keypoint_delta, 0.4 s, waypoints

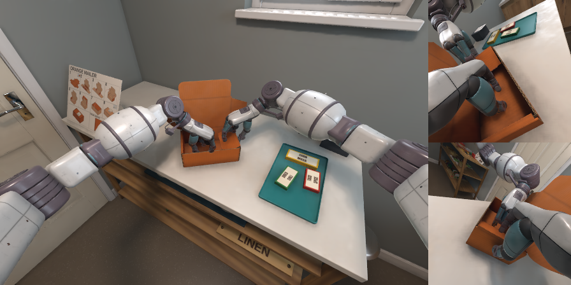R 80 514 603, -22 97 -4, -96 -23 -14, 24, tips 21 27 152, 22 89 154, 8 55 88. L -48 562 570, 0 100 1, -99 0 -10, 16, tips 22 -32 153, 23 -83 154, 9 -54 91. Base. Head -2 42. Camera 1465, 0 67 75, 100 0 0

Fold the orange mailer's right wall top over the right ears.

R503506501493498500503500501t501503500i500496500m500500500 L500508500494500499504500500t500503501i499497501m500500500 B500500500
